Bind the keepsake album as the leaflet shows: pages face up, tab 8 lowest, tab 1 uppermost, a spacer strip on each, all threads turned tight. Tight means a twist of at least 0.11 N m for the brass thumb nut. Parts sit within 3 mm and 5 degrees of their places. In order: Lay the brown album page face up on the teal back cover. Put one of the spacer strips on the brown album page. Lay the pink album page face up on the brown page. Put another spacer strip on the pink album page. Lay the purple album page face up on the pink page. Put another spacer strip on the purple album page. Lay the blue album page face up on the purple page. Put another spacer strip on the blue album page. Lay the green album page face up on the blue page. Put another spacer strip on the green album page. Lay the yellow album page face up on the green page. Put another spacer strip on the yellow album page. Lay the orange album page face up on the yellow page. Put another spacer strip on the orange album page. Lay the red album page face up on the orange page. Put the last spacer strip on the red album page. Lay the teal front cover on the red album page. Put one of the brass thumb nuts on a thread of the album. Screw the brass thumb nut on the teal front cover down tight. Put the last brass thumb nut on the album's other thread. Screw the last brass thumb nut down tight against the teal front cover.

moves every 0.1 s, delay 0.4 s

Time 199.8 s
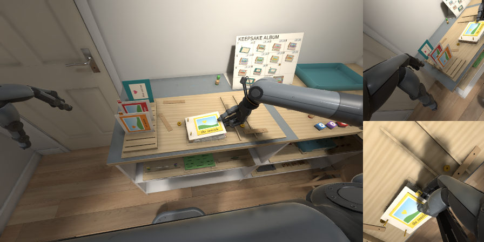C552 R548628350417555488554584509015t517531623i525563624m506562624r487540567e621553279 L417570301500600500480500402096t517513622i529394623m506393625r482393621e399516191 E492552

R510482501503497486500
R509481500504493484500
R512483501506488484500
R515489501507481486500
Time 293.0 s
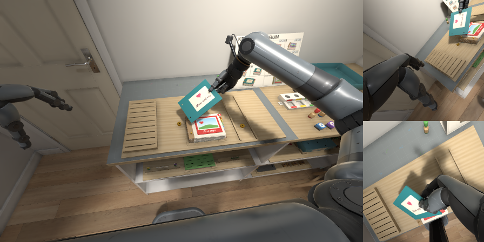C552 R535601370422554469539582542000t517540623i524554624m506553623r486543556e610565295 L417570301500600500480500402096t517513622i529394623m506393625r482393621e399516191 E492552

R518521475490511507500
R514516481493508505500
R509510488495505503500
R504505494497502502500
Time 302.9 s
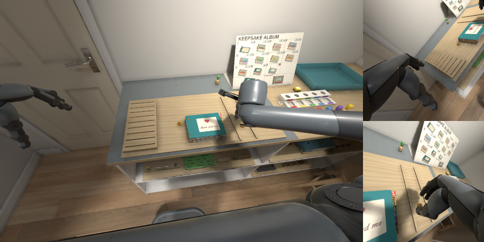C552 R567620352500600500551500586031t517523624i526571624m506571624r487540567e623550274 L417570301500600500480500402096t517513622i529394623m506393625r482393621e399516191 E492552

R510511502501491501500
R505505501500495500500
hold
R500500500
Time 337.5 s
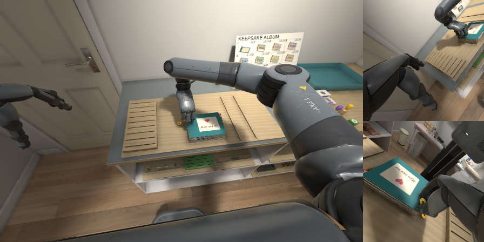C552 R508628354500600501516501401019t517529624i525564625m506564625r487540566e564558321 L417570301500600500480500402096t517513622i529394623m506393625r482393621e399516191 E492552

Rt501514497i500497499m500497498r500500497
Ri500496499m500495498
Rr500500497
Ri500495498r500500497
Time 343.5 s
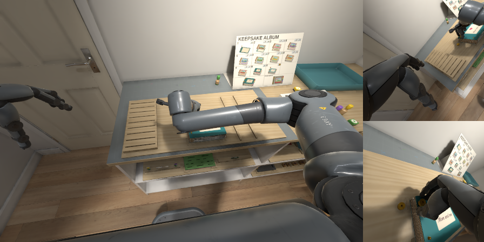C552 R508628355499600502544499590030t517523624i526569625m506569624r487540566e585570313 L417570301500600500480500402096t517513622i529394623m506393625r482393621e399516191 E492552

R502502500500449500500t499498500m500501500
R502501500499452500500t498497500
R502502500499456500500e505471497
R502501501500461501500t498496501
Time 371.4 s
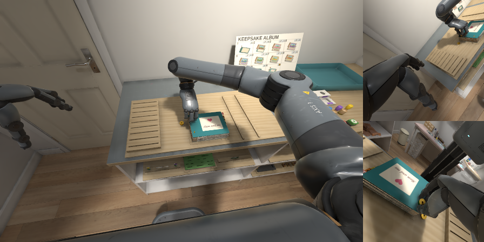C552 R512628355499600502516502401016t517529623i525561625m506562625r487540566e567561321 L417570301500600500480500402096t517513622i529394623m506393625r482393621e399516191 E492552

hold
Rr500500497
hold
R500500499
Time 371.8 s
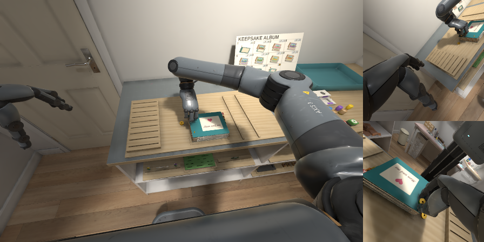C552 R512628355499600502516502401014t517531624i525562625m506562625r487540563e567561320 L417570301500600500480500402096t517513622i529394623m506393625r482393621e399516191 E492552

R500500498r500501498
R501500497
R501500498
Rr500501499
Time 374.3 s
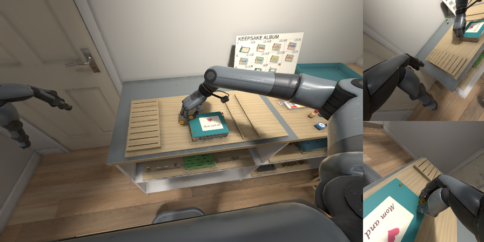C552 R511628355500600501402500479014t516531623i525561624m506561624r487542557e600558306 L417570302500600500480500402096t517513622i529394623m506393625r482393621e399516192 E492552

R501502501501525501500
R501502501501526500500
R500502501500528500500
R500502501500531500500t503511497m500495498r500501499
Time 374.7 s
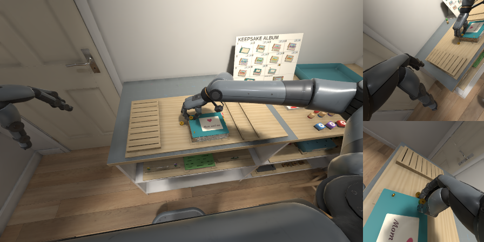C552 R511629355500600502402500521014t516531623i525561624m506561624r487542557e605553302 L417570302500600500480500402096t517513622i529394623m506393625r482393621e399516192 E492552

R501502501501533500500
R501502501501535500500
R501502501501538500500
R501502501500542500500
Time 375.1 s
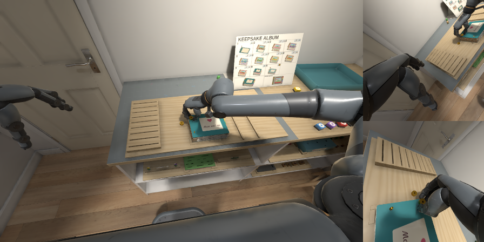C552 R511628355500600501417499556014t516531623i525561624m506562624r487542557e608556299 L417570301500600500480500402096t517513622i529394623m506393625r482393621e399516192 E492552

R501502501500546500500
R501502501500548499500e469525519
R501502501501548499500
R501501501501540499500
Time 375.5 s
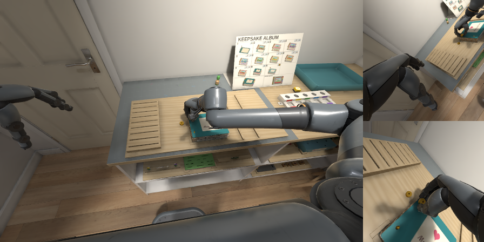C552 R511628355499600502456498590014t517531623i525562624m506562624r486543556e607565299 L417570302500600500480500402096t517513622i529394623m506393625r482393621e399516192 E492552

R502501500500530499500
R502501500500517498500
hold
Rt501510498m500495499
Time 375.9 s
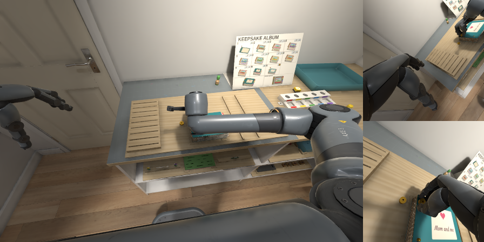C552 R511628355498600502523499597014t517531623i525562624m506562624r486543556e595576305 L417570301500600500480500402096t517513622i529394623m506393625r482393621e399516191 E492552

Rt501511497
R501501500499500500500t501508498i500496499m500496499
Rt500503499i500499500m500499499
Rt500499500i500501500m500501500
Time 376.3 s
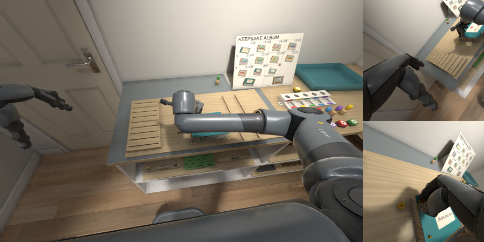C552 R511628355499600502550498587014t518531623i525562624m506562624r486543556e588581308 L417570301500600500480500402096t517513622i529394623m506393625r482393621e399516191 E492552

Rt500499500i500501500m500502500
Rt500498500i500502500m500502500
Rt500498500i500503500m500503500
R501501500t500495500i501505500m500506500r500499502
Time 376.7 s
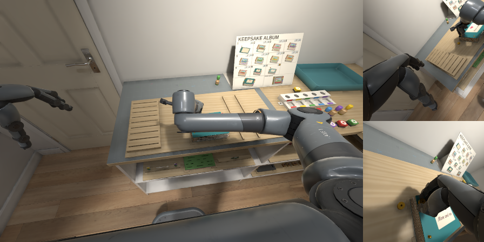C552 R511628355499600502550499587015t517530624i525562625m506562625r486543556e587581308 L417570301500600500480500402096t517513622i529394623m506393625r482393621e399516191 E492552

Rt500494500i501506500r500499505
Rt499494500i501506500r500499505
Rt499495500m500503500r500499505
Rr500499505
R500499500500498500500i500500501r500499505e502496501
R500498500500495500500t499500500i500499500r500499504e505493501
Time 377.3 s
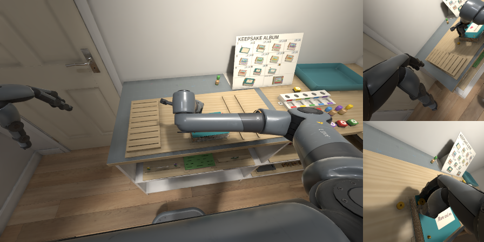C552 R511628355499600502550499587024t518526623i525567624m506568625r487542558e588581308 L417570301500600500480500402096t517513622i529394623m506393625r482393621e399516191 E492552

R500498500500488500500t500504500i500499500m500499500
R500498500500480500500t501508499i500497499m500496499r500500499
R500499500500468500500t500502500i500499500m500499500r500500501
R500500500500457500500t500499500r500500501e533479483
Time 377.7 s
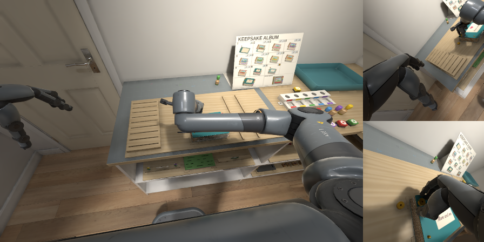C552 R511628355500600501548499588032t517522623i526571625m506570625r487541565e589579308 L417570301500600500480500402096t517513622i529394623m506393625r482393621e399516191 E492552

R501501499500451500500r500500501
R501500499499449500500e531470481
R500499500499449500500
R500499500500451501500
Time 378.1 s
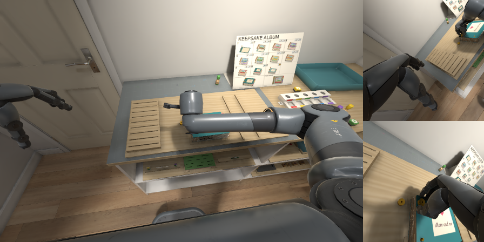C552 R511627355500600502520498598024t517527623i526569624m506568624r487540566e595575305 L417570301500600500480500402096t517513622i529394623m506393625r482393621e399516191 E492552

R500499500500455501500
R500499501499458501500e497466507
R501498501499462501500
R501498501500465500500
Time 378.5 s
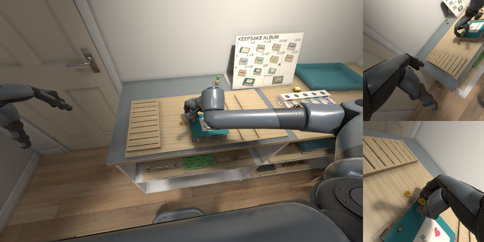C552 R511628355501600501448499586028t517524623i526569625m506569624r487540567e607564299 L417570301500600500480500402096t517513622i529394623m506393625r482393621e399516191 E492552

R499499500499466500500
R499499500499465500500
R499498500499462500500
R499499499499458500500
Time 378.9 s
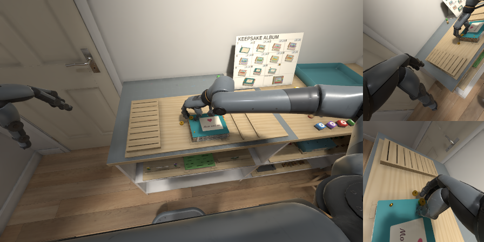C552 R511628355500600502408499538028t517524623i526569625m506569624r487540567e607552300 L417570301500600500480500402096t517513622i529394623m506393625r482393621e399516191 E492552

R499499499499453500500
R499499500499450499500e462511524
R499499500499448499500
R499499500500447499500
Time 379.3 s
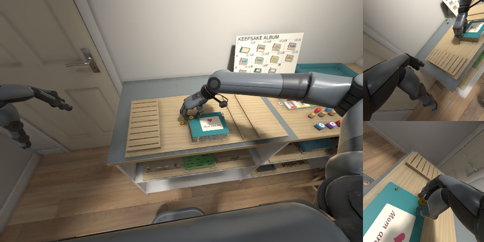C552 R512628355500600503401500487028t517524623i526569625m506569624r487540567e601553305 L417570301500600500480500402096t517513622i529394623m506393625r482393621e399516191 E492552

R500499500500449498500e456498518
R500499500500453498500
R500498500500464498500
R500499500500477498500
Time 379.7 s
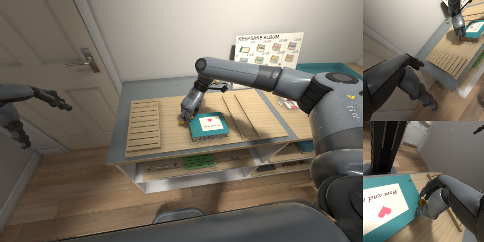C552 R512627355499600502435501424028t517524623i526569625m506569624r487540567e586559314 L417570301500600500480500402096t517513622i529394623m506393625r482393621e399516191 E492552

R501501500500485499500e487497504
R501503500500489499500
R500502500500494499500
hold
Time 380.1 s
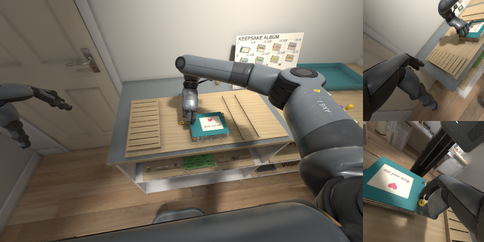C552 R512627355498600502496502400028t517524623i526569625m506569624r487540567e571559320 L417570301500600500480500402096t517513622i529394623m506393625r482393621e399516191 E492552

hold
hold
hold
Re501509499
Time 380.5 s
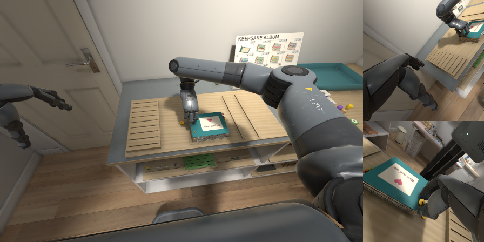C552 R512628355499600502513502401028t517524623i526569625m506569624r487540567e567558321 L417570301500600500480500402096t517513622i529394623m506393625r482393621e399516191 E492552

Re503518497
Re502523496
Re502521495
Re500515497
hold
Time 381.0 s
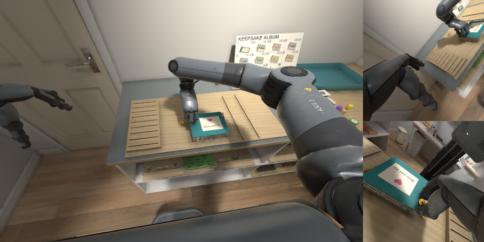C552 R512628355499600502513502401028t517524623i526569625m506569624r487540567e568562320 L417570301500600500480500402096t517513622i529394623m506393625r482393621e399516191 E492552

hold
R500500500
Rt500504500i500495500m500495500
Re500495501
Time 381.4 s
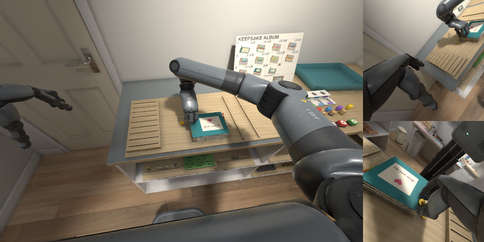C552 R512628355499600502513502401028t517524623i526569625m506569624r487540567e568568319 L417570301500600500480500402096t517513622i529394623m506393625r482393621e399516191 E492552

R500500501t500504500i500495500m500495500
Rt500503500i500495500m500495500
Rt500503500i500495500m500495500
Rt500503500i500495500m500495500
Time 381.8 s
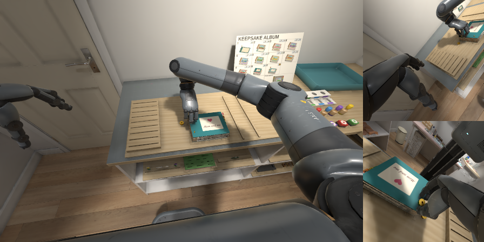C552 R512628355499600502513502401024t517526623i525567625m506567625r487540567e568568319 L417570301500600500480500402096t517513622i529394623m506393625r482393621e399516191 E492552

Rt500501500i500499500m500499500
Rt501505499i500498499m500498499r500500498
Rt501509498i500496498m500497498r500500497
R500500500500501500500t501510497i500495498m500496497
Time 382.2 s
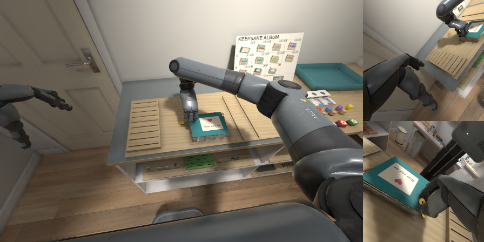C552 R512628355500600502513502401016t517529624i525562625m506561625r487540567e568567319 L417570301500600500480500402096t517513622i529394623m506393625r482393621e399516191 E492552

R500500500500511500500t501511497i499493498m500494497r500500497e507496499
R500500499500523500500m500494498r500500497
R500500499500535501500m500495499r500500497
R500500499500545501500r500500497e534502489
R500500499500550501500
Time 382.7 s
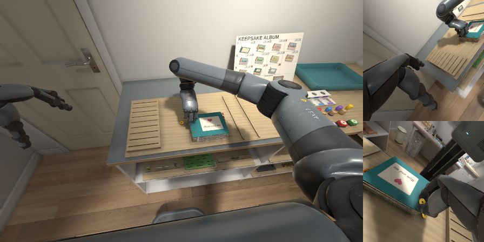C552 R512628355500600502510502401014t517530623i525561625m506561624r487540564e568567319 L417570301500600500480500402096t517513622i529394623m506393625r482393621e399516191 E492552

R500501499500552501500r500500497
R500501499500551501500
R500501499500548501500
R500501499500543501500i500495499r500501498
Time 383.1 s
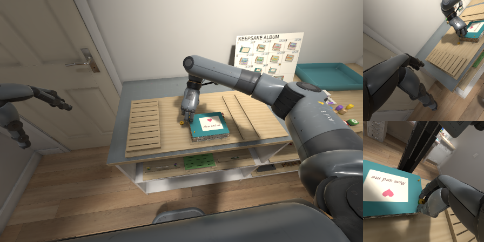C552 R511628355500600502455502411014t516530623i525561625m506560625r487541561e578567317 L417570301500600500480500402096t517513622i529394623m506393625r482393621e399516191 E492552

R500501500501539501500
R500502500501535501500
R500502500500533501500r500502499
R501502500500531500500
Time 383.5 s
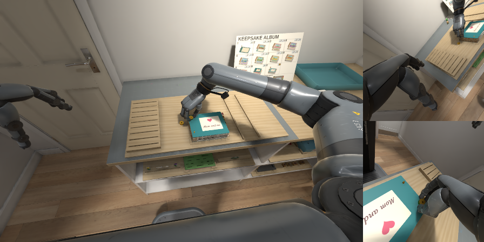C552 R511628355500600501407501464014t516530623i525561625m506560625r487541558e595567308 L417570301500600500480500402096t517513622i529394623m506393625r482393621e399516191 E492552

R501502500501531500500
R500502500501531500500
R500502500500532500500
R500502500500534500500
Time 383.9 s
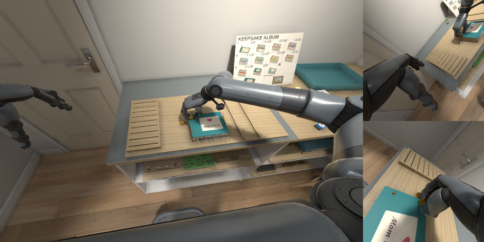C552 R511628355500600501402500521014t516530623i525561625m506560625r486543556e606564299 L417570302500600500480500402096t517513622i529394623m506393625r482393621e399516192 E492552

R500502500501536500500
R500502500501538500500
R500503500501540500500
R500503501501544499500
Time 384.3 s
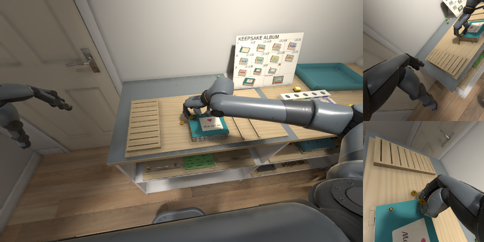C552 R511628355500600501419499559014t516530623i525561625m506560625r486543556e609566296 L417570301500600500480500402096t517513622i529394623m506393625r482393621e399516191 E492552

R500502501500548499500
R500502501500550499500e463526517
R500502501501549499500
R500502500501541499500e463518514
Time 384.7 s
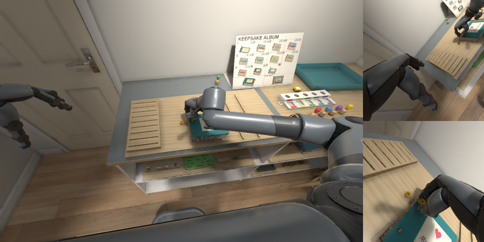C552 R511628355499600502473498596014t516530623i525561625m506561625r486543556e604579296 L417570302500600500480500402096t517513622i529394623m506393625r482393621e399516192 E492552

R500501500500530499500t503510498m500495498
R500501500499517499500
hold
hold
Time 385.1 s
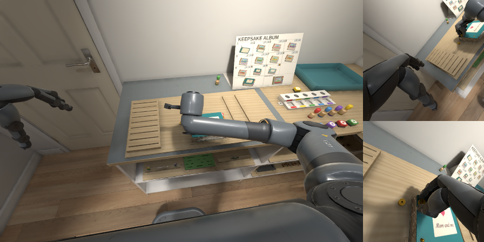C552 R511628356498600502535499594014t516530623i525561625m506560625r486543556e592588301 L417570301500600500480500402096t517513622i529394623m506393625r482393621e399516191 E492552

Rt502508498i500496498m500496498
R500501500500500499500t500503499i500498499m500499499
Rt500499500i500501500m500501500
R500501500t500498500m500502500
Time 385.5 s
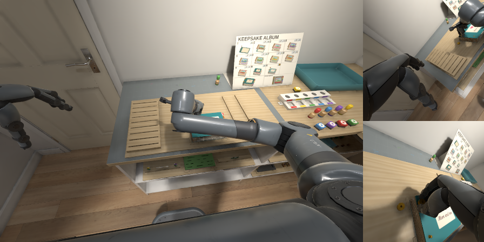C552 R511628356498600502554499584014t517530623i525561625m506560625r486543556e584591303 L417570301500600500480500402096t517513622i529394623m506393625r482393621e399516191 E492552

Rt500498500i500502500m500502500
Rt500498500i500503500m500503500
Rt500495500i501508500m500507500r500499502
Rt500495500i501509500m500507500r500498506
Rt500494500i501509500m500507500r500497506
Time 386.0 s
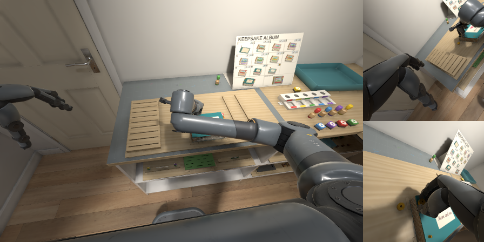C552 R511628356499600502554499584018t517528624i525562625m506562625r486543556e584592303 L417570301500600500480500402096t517513622i529394623m506393625r482393621e399516191 E492552

Rt500498500i501506500r500498507
Rt500501500r500499505
R500499500500498500500r500500504
R500498500500494500500t500502500
R501498501500488500500i500498500m500499500
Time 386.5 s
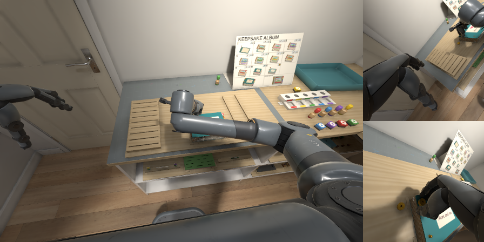C552 R511628355499600502554499584031t517522623i526571624m506570624r487541562e584592303 L417570301500600500480500402096t517513622i529394623m506393625r482393621e399516191 E492552

R501499500500481500500i500497500m500498500
R500500500500469500500i500497500e529483492
R500500499499458500500
R501500499499452500500
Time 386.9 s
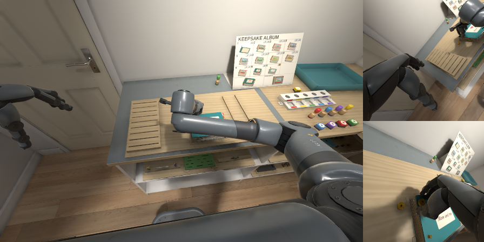C552 R511628355500600502548499588032t517524623i526573624m506571624r487540566e587590303 L417570301500600500480500402096t517513622i529394623m506393625r482393621e399516191 E492552

R500500499499450500500e535471484
R500500499500450500500
R500500500500451501500
R501499500499453501500
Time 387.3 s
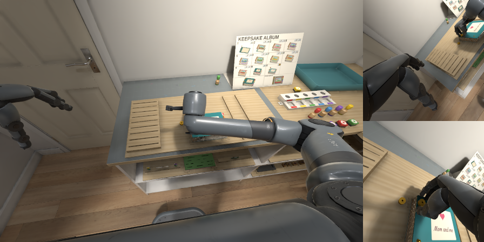C552 R511628356500600502508498600029t517524623i526570624m506569624r487540566e596584300 L417570301500600500480500402096t517513622i529394623m506393625r482393621e399516191 E492552

R501499500499455501500
R501499501499458501500
R501499501499462500500
R500499500499463500500
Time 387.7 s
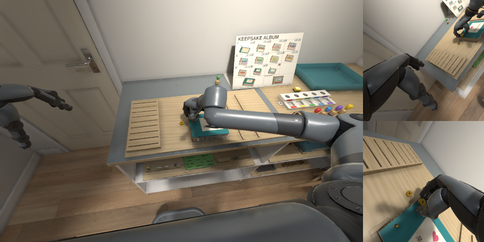C552 R511628355501600502439499579028t517524623i526570624m506569624r487540566e608572295 L417570301500600500480500402096t517513622i529394623m506393625r482393621e399516191 E492552

R499498500499462500500
R499498500499459500500
R499499499499455500500e472508522
R499499499499452500500
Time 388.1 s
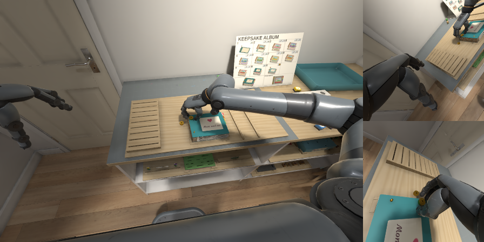C552 R512628355500600502404500528028t517524623i526570624m506569624r487540566e607562298 L417570301500600500480500402096t517513622i529394623m506393625r482393621e399516191 E492552

R499498500499450500500
R499499500499448499500e456504524
R499499500500448499500
R500499500500448498500
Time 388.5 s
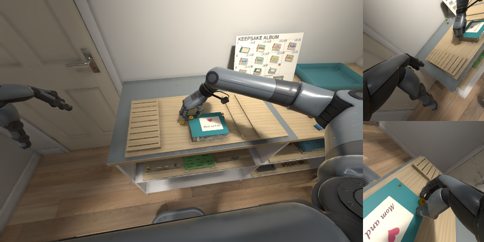C552 R512628355500600503405501468028t517524623i526570624m506569624r487540566e598565306 L417570301500600500480500402096t517513622i529394623m506393625r482393621e399516191 E492552

R500499500500449498500e459494515
R500500500499460498500e469487511
R500501500500474498500
R500502500500487499500e490494503
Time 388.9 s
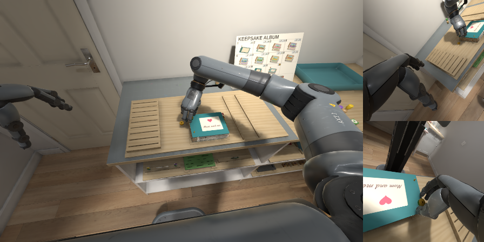C552 R512628355498600503453501412028t517524623i526570624m506569624r487540566e581567315 L417570301500600500480500402096t517513622i529394623m506393625r482393621e399516191 E492552

hold
hold
hold
hold
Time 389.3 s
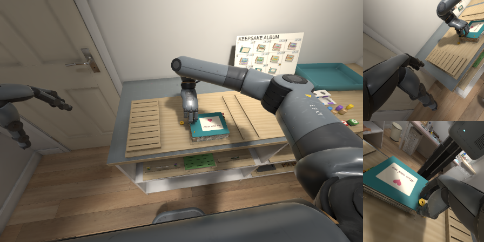C552 R512628355499600502510502401028t517524623i526570624m506569624r487540566e569563320 L417570301500600500480500402096t517513622i529394623m506393625r482393621e399516191 E492552

Rt500502500i500499500m500498500
Rt500504500i500496500m500495500
Rt500504500
Rt500504500i500496500m500495500
Rt500504500i500496500m500495500
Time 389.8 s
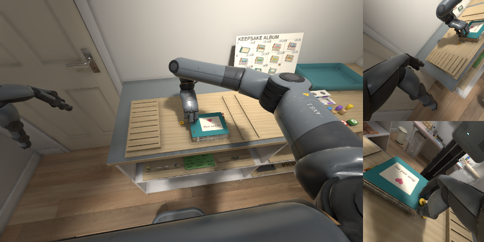C552 R512629355499600502513502401028t517524623i526570624m506569624r487540566e568563320 L417570301500600500480500402096t517513622i529394623m506393625r482393621e399516191 E492552

Rt500504500i500496500m500495500
Rt500499500i500496500m500495500
Ri500496500m500501500
Rt500502499i500501500m500499499
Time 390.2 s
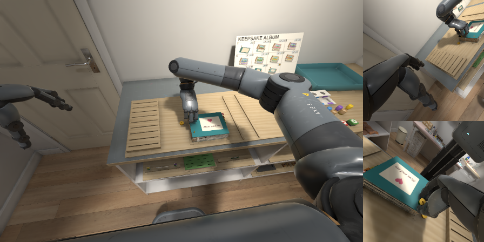C552 R512629355499600502513502401020t517528623i525566624m506564624r487540566e568563320 L417570301500600500480500402096t517513622i529394623m506393625r482393621e399516191 E492552

R500500500t500507499i500500499m500497499
Rt501510498i500497499m500495498r500500497
Rt501507499i500498500m500496499
Rm500496498r500500497
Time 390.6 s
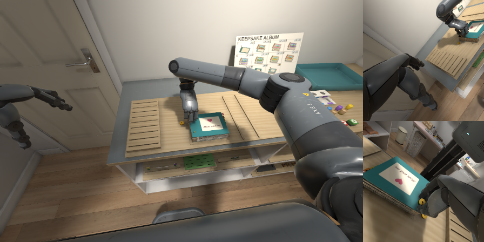C552 R512629355499600502513502401017t517528624i525562625m506562625r487540566e568563320 L417570301500600500480500402096t517513622i529394623m506393625r482393621e399516191 E492552

Rt500507498i500497499r500500497
Rr500500497
Ri500498499r500500497
hold
